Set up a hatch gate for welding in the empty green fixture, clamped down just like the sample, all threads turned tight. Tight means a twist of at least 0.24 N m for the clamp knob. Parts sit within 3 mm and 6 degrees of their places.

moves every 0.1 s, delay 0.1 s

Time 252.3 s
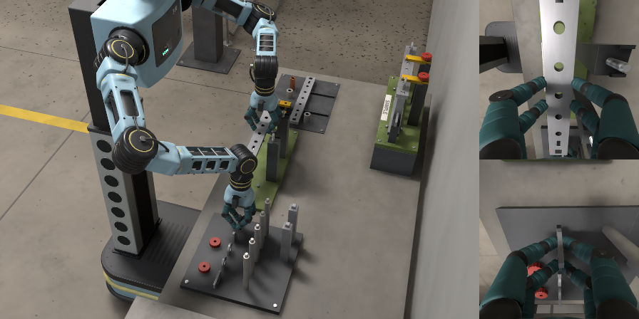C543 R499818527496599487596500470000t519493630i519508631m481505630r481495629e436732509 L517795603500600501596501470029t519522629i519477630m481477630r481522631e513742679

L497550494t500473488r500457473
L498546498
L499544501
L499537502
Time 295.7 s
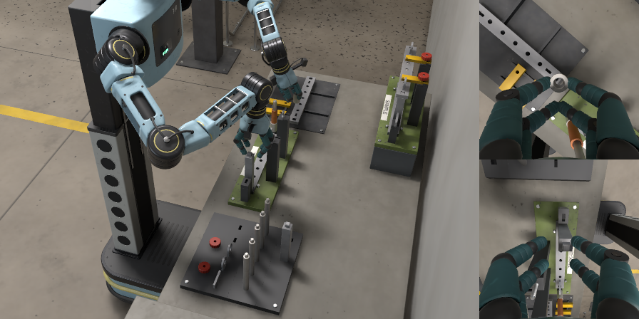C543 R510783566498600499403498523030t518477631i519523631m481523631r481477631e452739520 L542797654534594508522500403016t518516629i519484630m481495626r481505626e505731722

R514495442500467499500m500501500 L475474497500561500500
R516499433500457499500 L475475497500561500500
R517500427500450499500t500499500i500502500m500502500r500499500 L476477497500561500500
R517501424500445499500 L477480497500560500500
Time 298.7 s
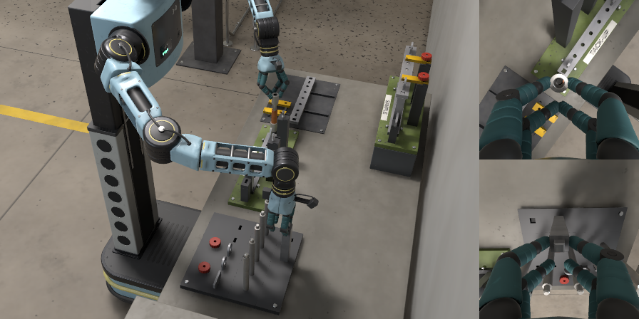C543 R527796505500600499470499405018t518483630i519518630m481509628r481492628e452731516 L527791644511594467405501470016t518516629i519484630m481495626r481505626e499722734

Rt500527485i500460473m500473480r500527480 L499514500
Rt500529484i500458471m500471479r500528479 L499510501
L499506501
hold
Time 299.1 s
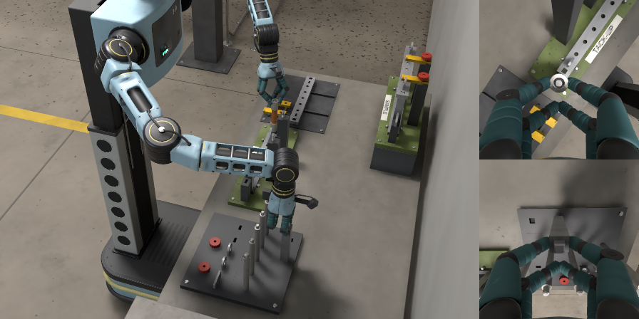C543 R527796504500600499470499405017t518484629i519517630m481505626r481496626e452731516 L527796644511594467405501470016t518516629i519484630m481495626r481505626e499724733

hold
R499499500
R499496500
R499492500
R499485501
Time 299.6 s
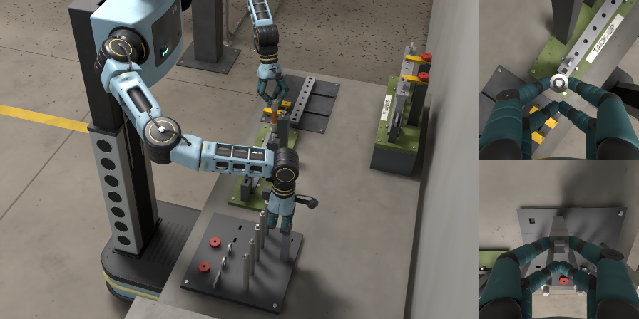C543 R527796504499600499470499405017t518484629i519517630m481505626r481495626e452731516 L527796644511594467405501470016t518516629i519484630m481495626r481505626e499724733

R499479501
R499481502500500499500
R498485502
R499491501
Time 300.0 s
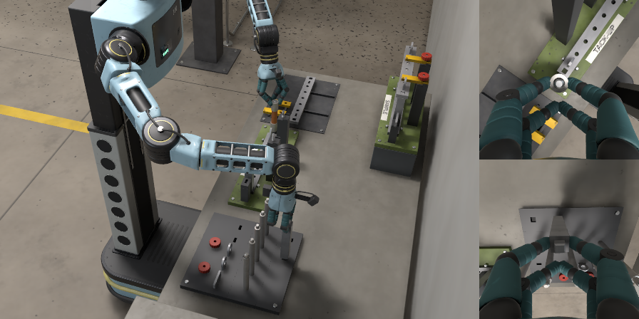C543 R527791504500600500470499405017t518484629i519517630m481505626r481495626e451729515 L527796644511594467405501470016t518516629i519484630m481495626r481505626e499724733

hold
hold
hold
hold
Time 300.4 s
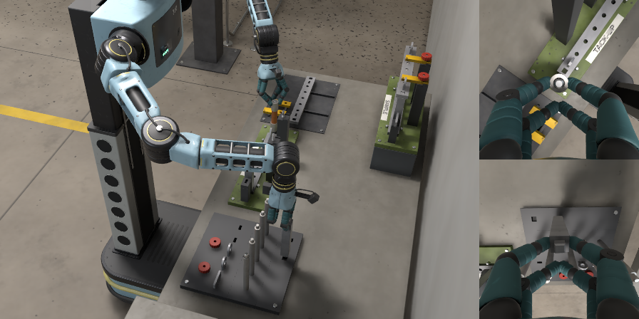C543 R527790504500600500470500405017t518484629i519517630m481505626r481495626e451729515 L527796644511594467405501470016t518516629i519484630m481495626r481505626e499724733

hold
hold
R499496502
Rt501528485i500458470
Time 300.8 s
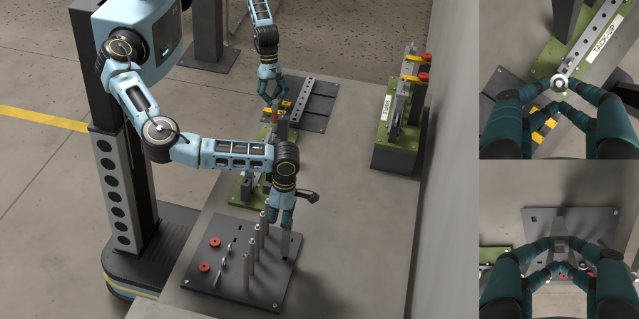C543 R527790504500600500470500405017t518484629i519517630m481505626r481495626e451729515 L527796644511594467405501470016t518516629i519484630m481495626r481505626e499724733

hold
hold
hold
R499494504 Lt500488496i500521491m500513493r500488493
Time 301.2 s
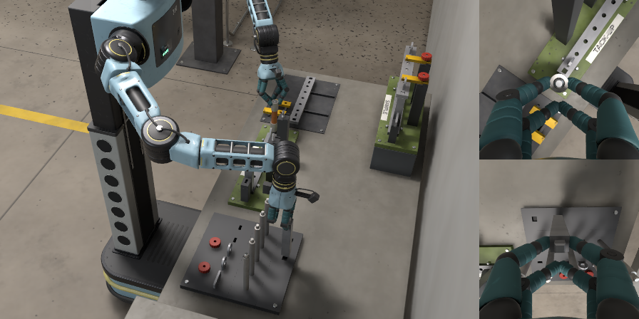C543 R527790504500600500470500405017t519484629i519517630m481505626r481495626e451729515 L527796644511594467405501470016t518516629i519484630m481495626r481505626e499724733

R499490509500499499500 L499499501t500499500i500499500m500501500r500501500
R500484517500495499500 Lt500502500i500498500m500498500r500502500
R500480525500489499500 Lt500504500i500496500m500496500r500503500
R498479535499477499500 L499500501t500507500i500495500m500490501r500510501
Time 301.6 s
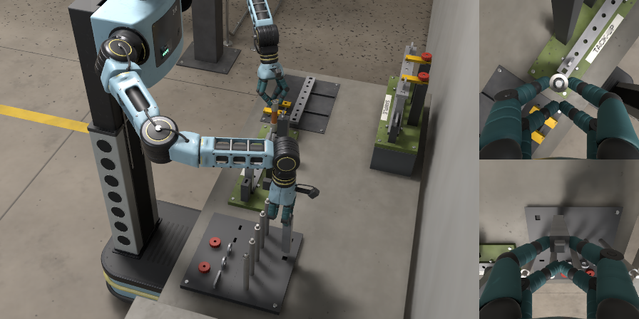C543 R528787508500600500474500403017t519484629i519517630m481505626r481495626e451728514 L527796644511594467405501470021t518518630i519481631m481492627r481508627e499724733

R495479543499467499500 Lt500508501i500494500m500487503r500513503
R488480551499460499500 Lt500504501i500496500m500488503r500513503
R482480557500459499500 L498498501m500491503r500509503
R473481561500469499500 L499494503m500494502r500506502
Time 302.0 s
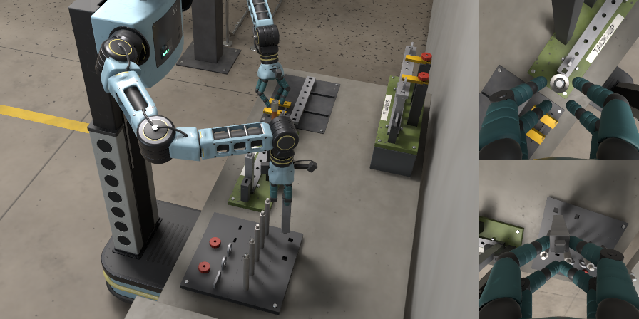C543 R525781523502600499512498401017t519484629i519517630m481505626r481495626e448727513 L527796644511594467405501470033t518525631i519476631m481480630r481520630e499724733

R464481563 L500489505500499500500
R454481561501496500500 L503481511500496500500
R446481558501507500500 L506476516501491500500
R441481555502514501500 L510479522503481501500
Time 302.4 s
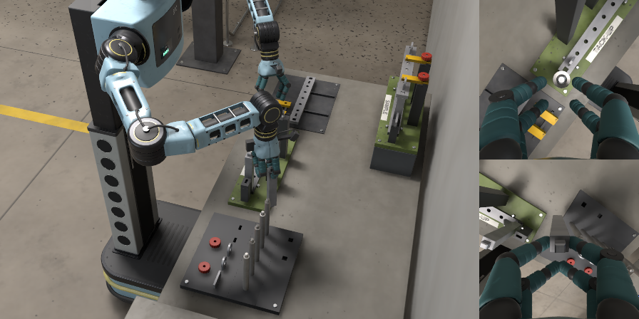C543 R513776541503600498524498403017t519484629i519517630m481505626r481495626e442726510 L529791647513594468406501467032t518524631i519476631m481477631r481523631e497721735

R439481553501517501500 L511487525504471502500
R444482554501516501500 L515498529505459503500
R453484555501512501500t499528486i501457469 L518508532506450504500
R467491559501503501500 L522516535505444506500
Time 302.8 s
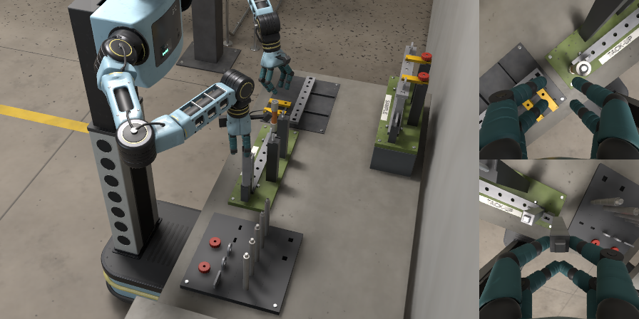C543 R496771558503600498508498400017t519484629i519517630m481505626r481495626e438726508 L533789656520596478425501434032t518524631i519476631m481477631r481524631e495720737

R479499562501492501500 L524521536505441507500
R494507566501480500500 L525523535504440507500
R506512569501470500500 L524524533503440508500t500506500i500494500m500493500r500507500e510506490
R518515572501463499500 L523524531502440508500t500509500i500491500m500490500r500510500
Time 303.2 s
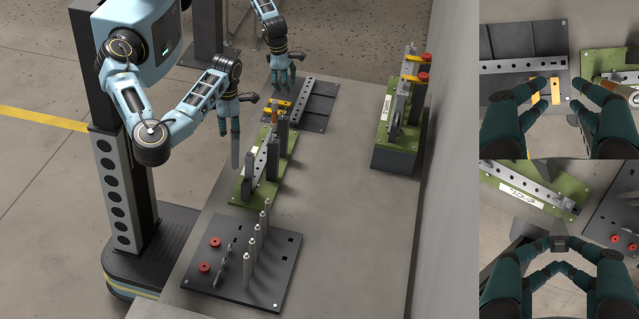C543 R492772578502600499523499403017t518484630i519517630m481505626r481495626e450731515 L541796667519598496479500402034t518525631i519475631m481476631r481524631e496722735

R527516574500460499500 L523523530500440508500
R532517575501459498500 L524523530499440508500m500495500r500505500
R534517575501459498500 L524523531497440507500
R534517573502458497500 L523523530496440506500
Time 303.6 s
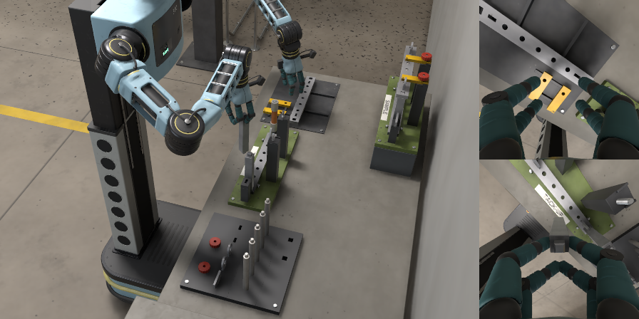C543 R501778601502600500562499421017t518484630i519517630m481505626r481495626e468734532 L549804677509599504543500410049t518533631i519468631m481468631r481533631e499725732

R533517569502458497500 L521523528495441506500
R530516562502461497500 L519521525495446504500
R526515554502465497500 L516520523495454503500
R521513544502473498500 L513517519496466502500
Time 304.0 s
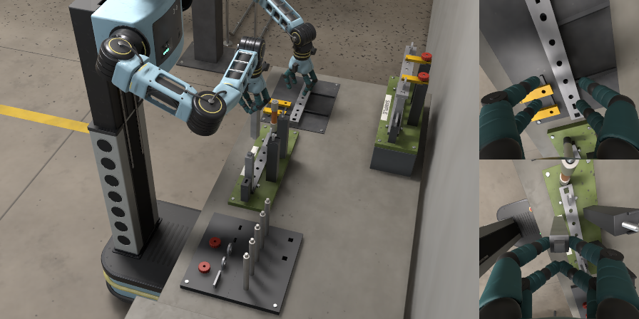C543 R511785621502600501589499454017t518484630i519517630m481505626r481495626e478734551 L555811685501600502587500450050t518533631i519467631m481467631r481533631e500728730

R517510535502481498500 L510516516498477501500
R512506525502489498500 L507513511499487500500
R508503516 L504510507
R504501509
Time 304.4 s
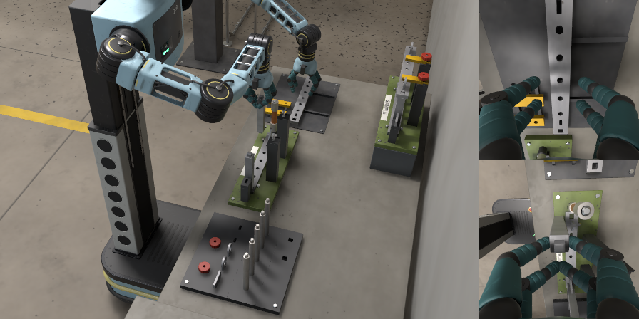C543 R516788631503600503595498470017t518484630i519517630m481505626r481495626e481733561 L558816690499600500595501469050t518533631i519467631m481467631r481533631e500730729

hold
hold
hold
hold
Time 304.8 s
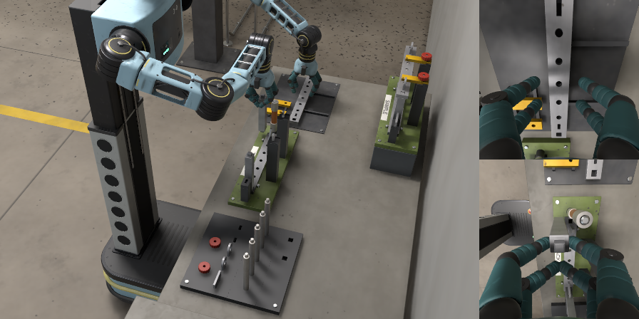C543 R517788632503600503595498470017t518484630i519517630m481505626r481495626e481733562 L559817690500600500595500469050t518533631i519467631m481467631r481533631e500730729

hold
hold
R498497497 L499499498
hold
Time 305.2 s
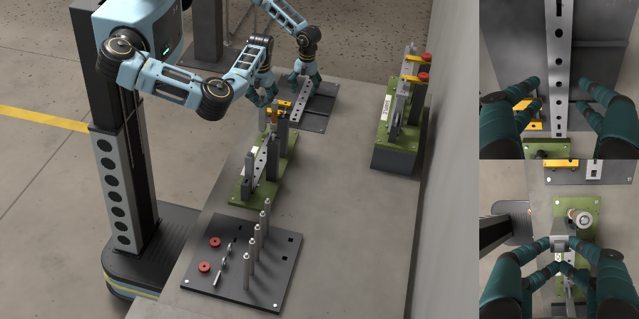C543 R517788632503600503595498470017t518484630i519517630m481505626r481495626e481733561 L559817690500600500595500469050t518533631i519467631m481467631r481533631e500730729

hold
hold
hold
R498498500503500500500
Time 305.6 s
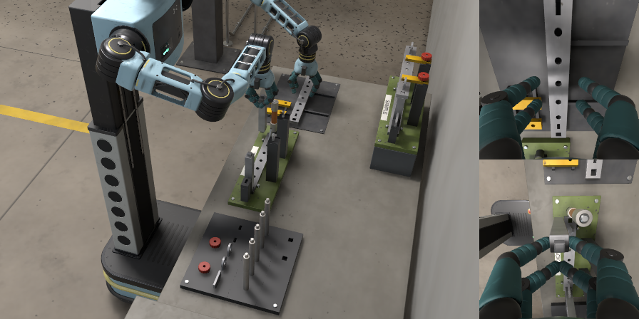C543 R517788632503600503595498470017t518484630i519517630m481505626r481495626e481733561 L559817690500600500595500469050t518533631i519467631m481467631r481533631e500730729

R498498500505500500500
R503498498505500500500
R509498496
R514498494
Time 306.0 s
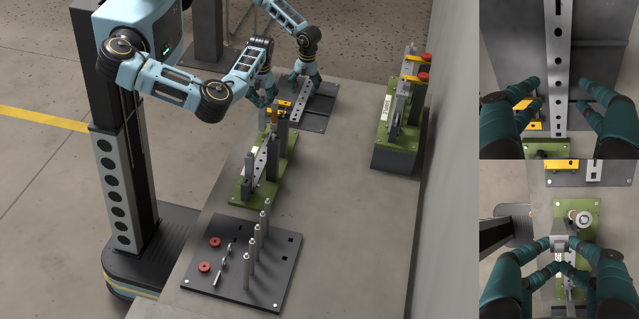C543 R518789632503600507595499470017t518484630i519517630m481505626r481495626e480734560 L559817690500600500595500469050t518533631i519467631m481467631r481533631e500730729

R517498493e501501504
R517498494e501500505
R514498494
R510498495500500499500
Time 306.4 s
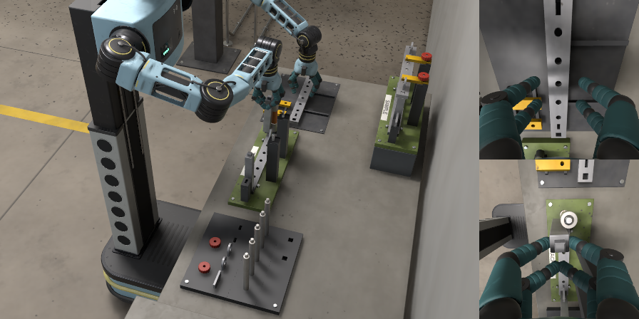C543 R523789630503600508595500470017t518484630i519517630m481505626r481495626e480734561 L559817690500600500595500469050t518533631i519467631m481467631r481533631e500730729

R506499497499500499500
R503500499499500500500
R500501500499500500500
R499503500499500500500
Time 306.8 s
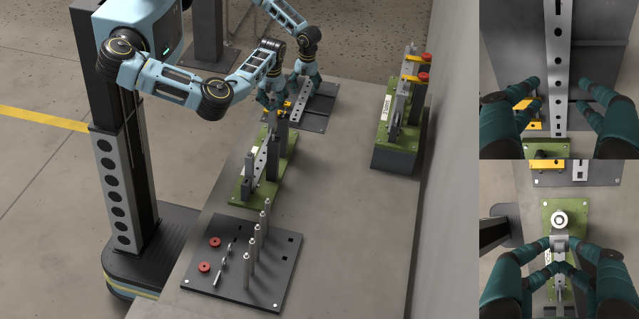C543 R525790630502600506595499470017t518484630i519517630m481505626r481495626e481733562 L559817690500600500595500469050t518533631i519467631m481467631r481533631e500730729

R498504500499500500500
R498506499
R499506499
R499505499
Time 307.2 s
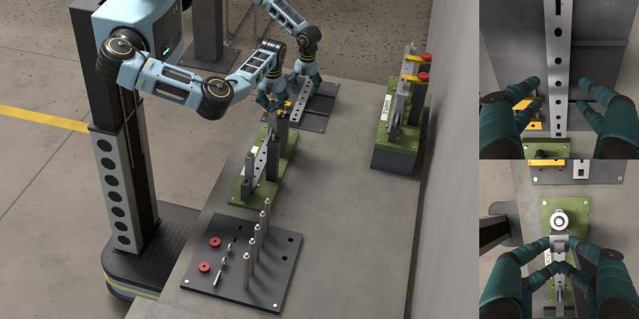C543 R525792630502600505595499470017t518484630i519517630m481505626r481495626e481734563 L559817690500600500595500469050t518533631i519467631m481467631r481533631e500730729

R499503500
hold
hold
hold
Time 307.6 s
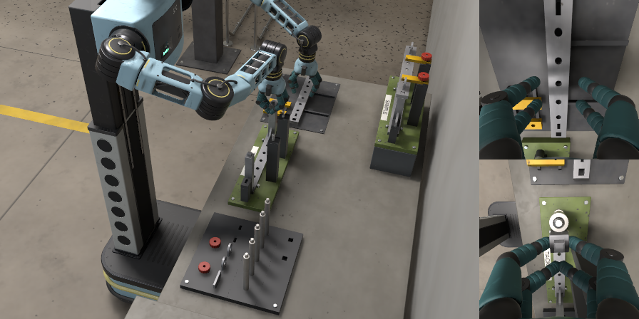C543 R525793630502600505595499470017t518484630i519517630m481505626r481495626e481734563 L559817690500600500595500469050t518533631i519467631m481467631r481533631e500730729

R498501499500500500500t500515494i500475488m500484491r500516491
Rt500499500i500500501m500501500r500501500
R498500499t500498500i500502500m500502500r500498500
Rt500496500i500504500m500504500r500496500
Rt500494500i500505499m500509501r500490501
Rt500493501i500506500m500512503r500487503
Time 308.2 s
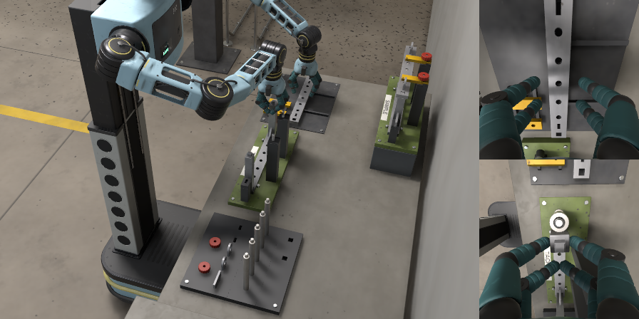C543 R525793630502600505595499470024t518481630i519521631m481509627r481492626e481734563 L559817690500600500595500469050t518533631i519467631m481467631r481533631e500730729

Rt501497501i500503501m500512504r500488504
R498498499i500501501m500509503r500491503
R497492496m500506502r500494502
R496484492r500496501
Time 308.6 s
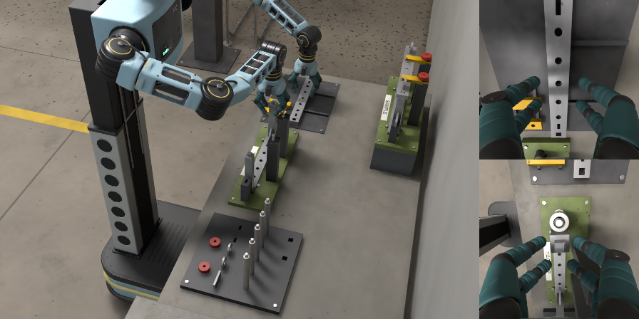C543 R525793630502600505595499470032t519476631i519525631m481521630r481479630e481734563 L559817690500600500595500469050t518533631i519467631m481467631r481533631e500730729

R493474485500503500500
R490467477500507500500
R486470467499513500500m500501500
R482477457499520501500
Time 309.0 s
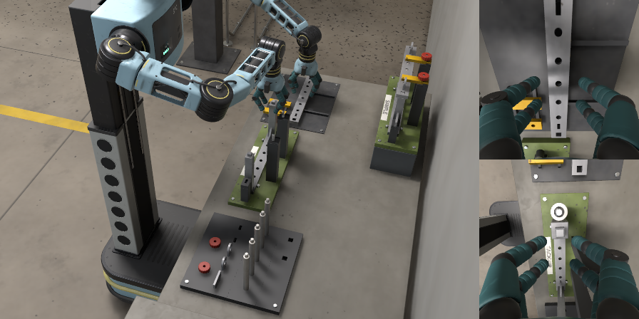C543 R523785625503600505594499466032t519476631i519524631m481523631r481477631e480731556 L559817690500600500595500469050t518533631i519467631m481467631r481533631e500730729

R478486447499528501500
R474492437499533501500e474505446
R471494430500536501500e465508442
R469496424500538502500
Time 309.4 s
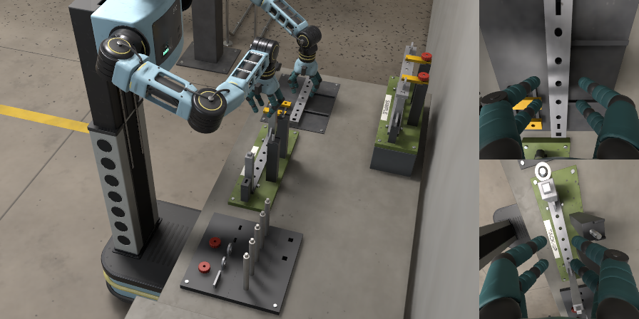C543 R517781609504600504581499441032t519476631i519524631m481524631r481477631e473732539 L559817690500600500595500469050t518533631i519467631m481467631r481533631e500730729

R469496421499540502500
R470498419499542502500
R471503418499546502500
R473509418499550502500
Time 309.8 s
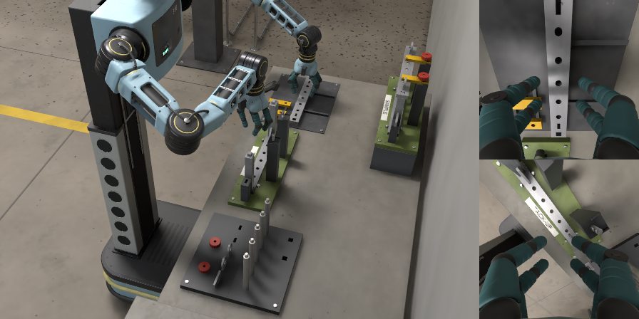C543 R509779584505600502549500413032t519476631i519524631m481524631r481477631e457733521 L559817690500600500595500469050t518533631i519467631m481467631r481533631e500730729

R474515418499555502500
R475519418499559502500t500505500i500494500m500495500r500504500
R477520418500562502500
R478521418500562501500t500505500i500494500r500505500
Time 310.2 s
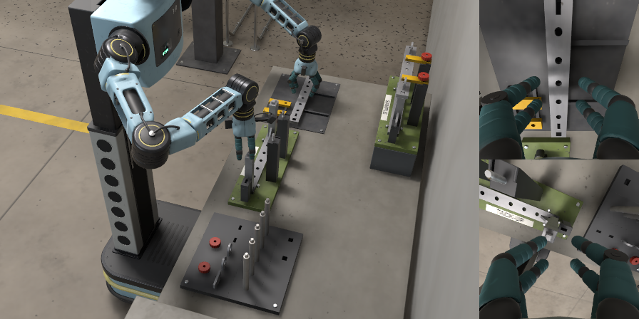C543 R501784559503600500491500400027t519479631i519522631m481522631r481478631e438730509 L559817690500600500595500469050t518533631i519467631m481467631r481533631e500730729

R478521418500562501500t500504500i500495500m500495500r500504500
R479521419500562501500t500503499i500495498m500496499r500504499
R479520418500562501500t500509497i500485494m500485495r500514495
R479520419500562501500t500503499i500495498m500496499r500504499
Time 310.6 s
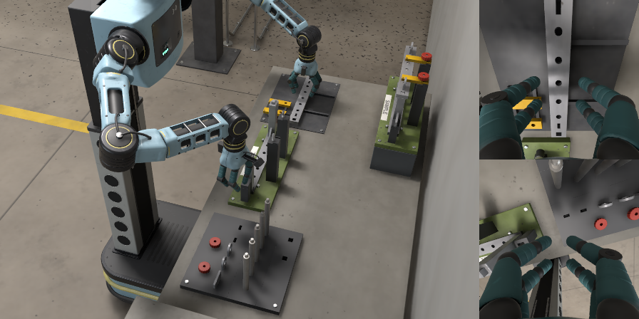C543 R495791533502600500431501428016t519484631i519516631m481517631r481483630e422726505 L558817690500600500595500469050t518533631i519467631m481467631r481533631e500730729

R480520418500559500500t500507498i500489496m500490496r500510496
R480520419500555500500t500496502i500507503m500506503r500495503
R480520422499548500500
R481519426499542500500m500507503
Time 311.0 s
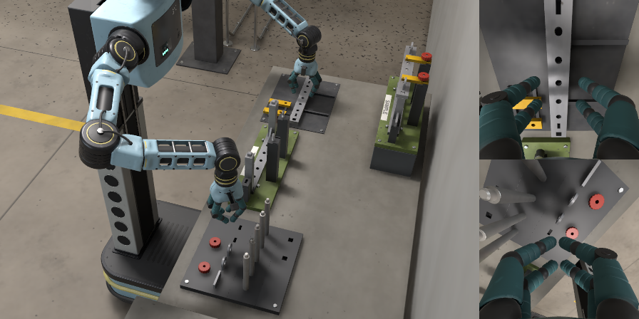C543 R490798508500600500401500483006t519488630i519510629m481511629r481489629e415722504 L558817690500600500595500469050t518533631i519467631m481467631r481533631e500730729

R483520434499535500500
R486522442499528500500
R488528453499520500500r500499500
R491533462499513500500
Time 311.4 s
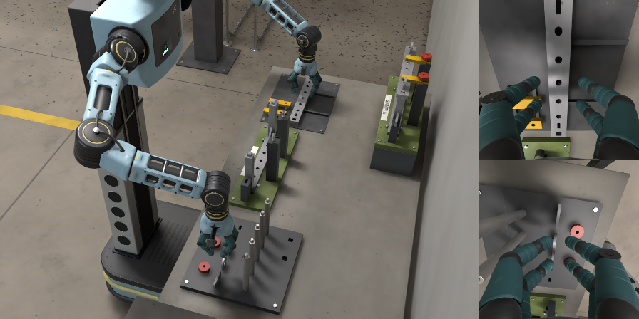C543 R485804487500600500402500522015t519484631i519516631m481516631r481485631e415724504 L558817689500600500595500469050t518533631i519467631m481467631r481533631e500730729

R493533474499507500500
R495529483
R497519492
R499510497
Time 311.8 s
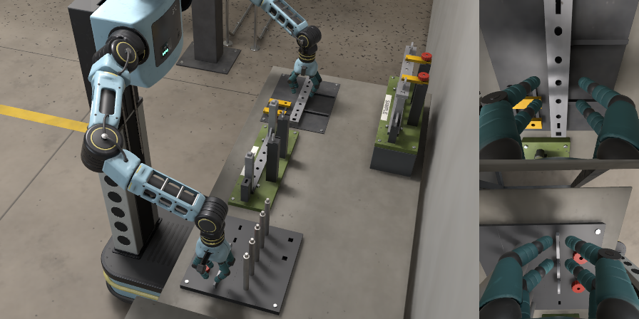C543 R483814478499600500405499531015t519484631i519516631m481516631r481484631e418728505 L559817689500600500595500469050t518533631i519467631m481467631r481533631e500730729

hold
hold
hold
hold
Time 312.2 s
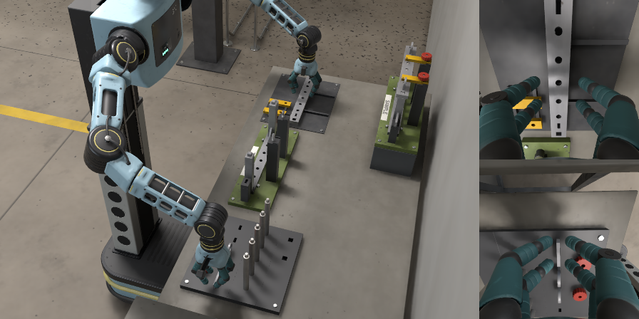C543 R483816477500600499405500530015t519484631i519516631m481516631r481484631e419729506 L559817689500600500595500469050t518533631i519467631m481467631r481533631e500730729

hold
hold
R500499502
R500499503
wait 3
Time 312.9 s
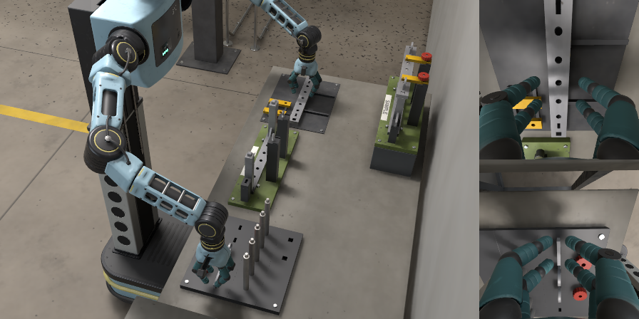C543 R483816478500600499405500530015t519484631i519516631m481516631r481484631e419729506 L559817690500600500595500469050t518533631i519467631m481467631r481533631e500730729

hold
R499505500501500499500
R500511499
R500516500
R500518500
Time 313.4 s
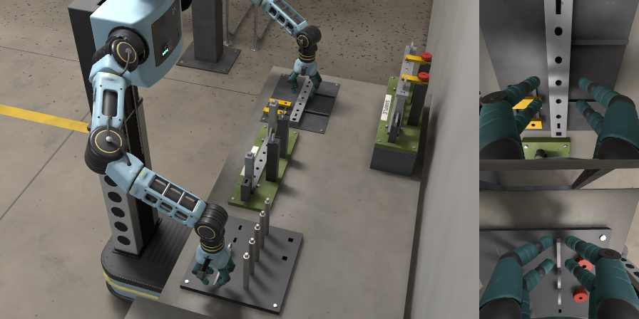C543 R483819478500600501405500530015t519484631i519516631m481516631r481484631e420730506 L558817690500600500595500469050t518533631i519467631m481467631r481533631e500730729

R499517500
R499515501t500505500i500495500m500495500r500505500
R499510500
R499507501t500505500m500495500r500505500
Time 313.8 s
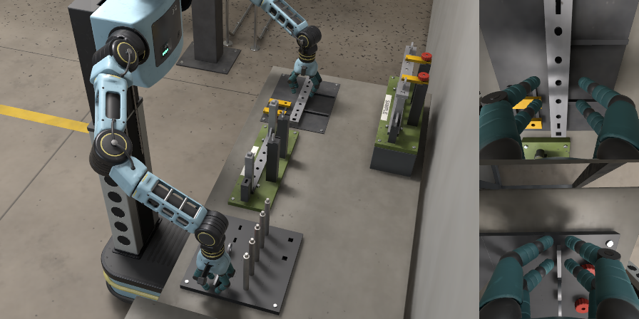C543 R483824477500600501405500530009t519487631i519513631m481513631r481487631e422733507 L559817689500600500595500469050t518533631i519467631m481467631r481533631e500730729

Rt500505500i500495500m500495500r500505500
Rt500505500i500495500m500495500r500505500
Rt500505500i500495500m500495500r500505500
Rt500504500i500495500m500500499r500500499
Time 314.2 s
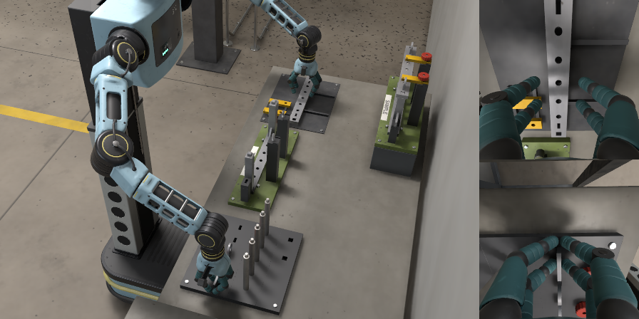C543 R483825478500600500405500530000t519493631i519508631m481509632r481490632e422733507 L558817690500600500595500469050t518533631i519467631m481467631r481533631e500730729

Rt500503498i500495498m500493497r500507497
Rt500512493i500481489m500479488r500522488
R500496500t500507495i500488493m500486493r500515493
R499492500t500501499i500498498m500495498r500505498
R499485500r500505498
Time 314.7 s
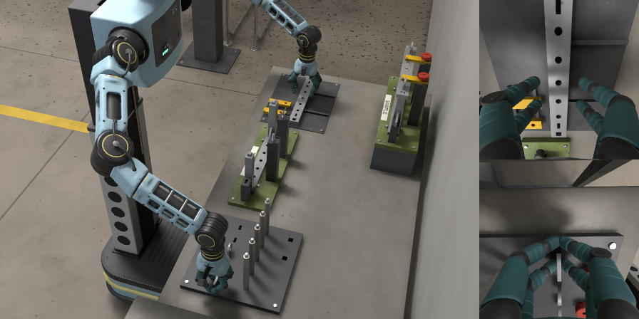C543 R483824477500600500405500530000t519495630i519506630m481508631r481491631e422733507 L559817689500600500595500469050t518533631i519467631m481467631r481533631e500730729

R499481501t500501500
R500483501t500501500i500498499
hold
hold
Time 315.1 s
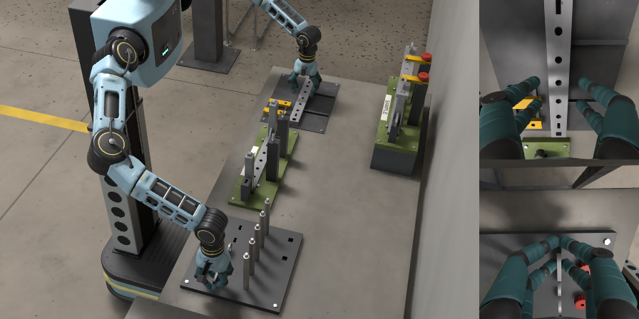C543 R483820477501600500405500530000t519494630i519507630m481509631r481491631e420731506 L558817690500600500595500469050t518533631i519467631m481467631r481533631e500730729

hold
R499499501i500497499
hold
R499498502
R500492504t500502499
R501484508
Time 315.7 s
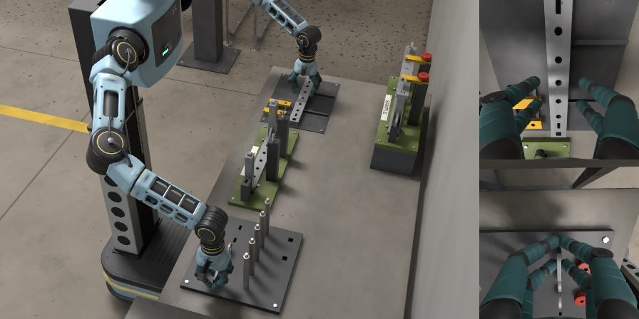C543 R483819478500600500405500530000t519494630i519507630m481509631r481491631e420730506 L558817689500600500595500469050t518533631i519467631m481467631r481533631e500730729

R503474515
R505467523
R507470534
R510478544
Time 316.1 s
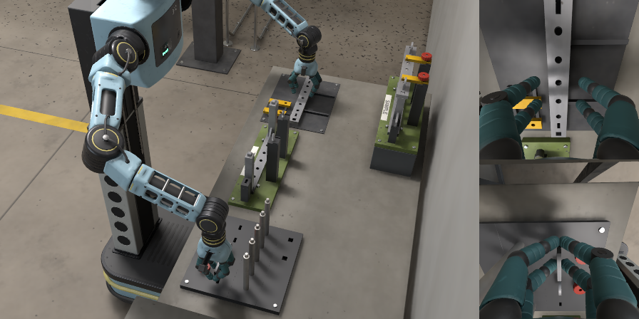C543 R485811482501600500405501530000t519494630i519507630m481509631r481491631e416726505 L558817689500600500595500469050t518533631i519467631m481467631r481533631e500730729

R513485555
R516490564e505499500
R517491572500500499500
R519492578
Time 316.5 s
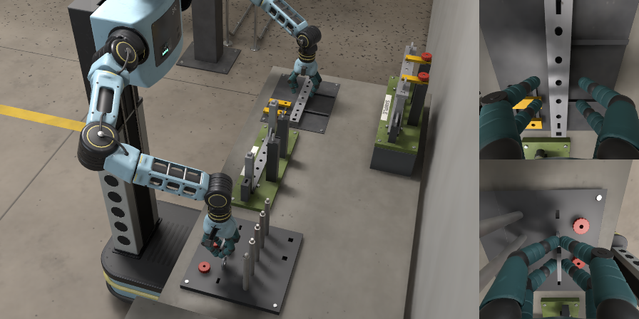C543 R489806499501600500405501530000t519494630i519507630m481509631r481491631e417725505 L559817689500600500595500469050t518533631i519467631m481467631r481533631e500730729

R519492582
R519492583
R519492580501499499500
R518492576
